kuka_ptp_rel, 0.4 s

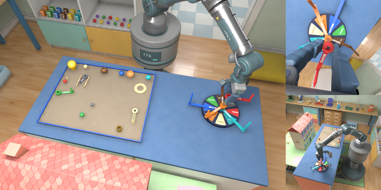R joints -43 47 70 4 68 -57, 498 459 155, -11 -1 -99, -98 -15 11, 30. Torso joints 120. Base. Camera 1154 190 1009, -54 -14 -83, -22 97 -1

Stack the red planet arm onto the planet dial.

PTP_REL {A1 0.04, A2 1.13, A3 0.92, A4 0.06, A5 -2.05, A6 -0.20}
GRIP(20.2)
